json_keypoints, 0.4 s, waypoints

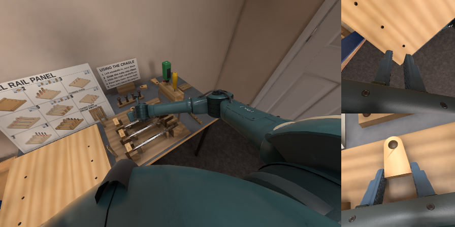R 595 8 25, 68 18 -71, 25 -97 -1, 41. L 288 418 166, -1 1 -100, -71 -70 0, 20. Base. Head -20 48. Camera 103 -27 527, 63 -23 -74, -34 -94 0
{"right": {"points": [512.7, -13.6, 110.2, 586.8, 38.0, 25.5, 602.4, -21.3, 25.1]}, "left": {"points": [289.2, 417.5, 286.5, 273.7, 404.3, 166.6, 301.8, 432.1, 166.4]}, "base": [0.0, 0.0, 0.000], "head": [-0.348, 0.836]}

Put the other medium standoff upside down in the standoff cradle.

{"right": {"points": [510.9, -15.6, 135.7, 585.2, 31.6, 50.3, 599.0, -17.5, 50.4]}, "base": [0.1, -0.1, 0.000]}
